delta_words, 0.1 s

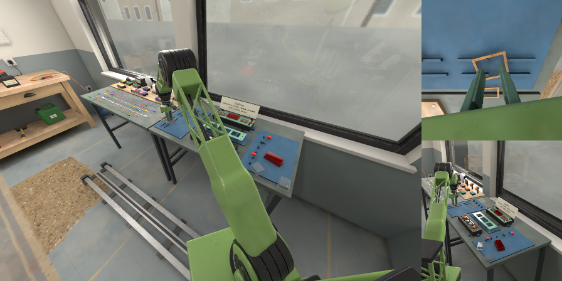R -321 623 935, 0 100 0, -31 0 -95, 28. Base. Head -16 42. Camera 1474, 0 67 74, 100 0 0

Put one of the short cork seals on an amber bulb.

R right 1 down 13 away 1 B500500500
